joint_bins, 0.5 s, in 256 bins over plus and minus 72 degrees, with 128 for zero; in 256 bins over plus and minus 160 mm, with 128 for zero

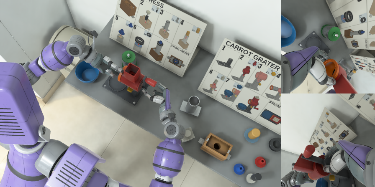R joints 28 55 -6 106 119 -41 40, 491 -193 163, 2 100 0, 97 -2 -25, 22, tips 14 28 124, 24 64 125, 6 66 125, -10 43 56. L joints 67 23 -37 103 79 -77 137, 492 -70 164, -2 -100 0, -18 0 98, 66, tips 15 -7 124, 23 -88 125, 6 -89 125, -10 -43 55. Torso joints 467. Base. Camera 85 -427 1369, 29 19 -94, 52 -85 -1

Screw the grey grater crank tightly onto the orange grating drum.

184 138 84 111 123 73 227 20 128 128 128 128 128 128 128 128 128 128 128 128 107 135 126 149 88 169 91 136 128 131 129 128 126 128 128 126 129 128 128 128 128 128 128 128
